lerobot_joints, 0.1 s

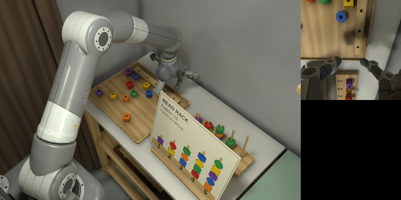R joints -17 41 -11 91 -8 54 -4, 666 80 110, 4 -4 -100, 99 -12 5, 48, tips 0 -37 176, 30 125 157, 0 35 178, -30 124 157. Torso joints 721. Base. Camera -20 -485 1116, 45 45 -77, 67 -74 -5
{"j1.pos": -16.7, "j2.pos": 40.7, "j3.pos": -11.2, "j4.pos": 91.3, "j5.pos": -7.8, "j6.pos": 54.3, "j7.pos": -3.6, "grip.pos": 32, "thumb_x.pos": 0.0, "thumb_y.pos": -36.9, "thumb_z.pos": 175.6, "index_x.pos": 30.3, "index_y.pos": 124.8, "index_z.pos": 156.7, "middle_x.pos": 0.0, "middle_y.pos": 34.5, "middle_z.pos": 178.2, "ring_x.pos": -30.3, "ring_y.pos": 124.2, "ring_z.pos": 157.1, "t1.pos": 721.4, "forward.pos": 0.0, "left.pos": 0.0, "turn_left.pos": 0.0}

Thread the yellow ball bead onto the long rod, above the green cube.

{"j1.pos": -22.9, "j2.pos": 40.9, "j3.pos": -12.2, "j4.pos": 93.1, "j5.pos": -5.9, "j6.pos": 52.2, "j7.pos": 1.4, "grip.pos": 32, "thumb_x.pos": 0.0, "thumb_y.pos": -37.0, "thumb_z.pos": 175.5, "index_x.pos": 30.3, "index_y.pos": 124.8, "index_z.pos": 156.7, "middle_x.pos": 0.0, "middle_y.pos": 35.5, "middle_z.pos": 178.1, "ring_x.pos": -30.3, "ring_y.pos": 124.1, "ring_z.pos": 157.4, "t1.pos": 721.5, "forward.pos": 0.1, "left.pos": 0.0, "turn_left.pos": 0.0}
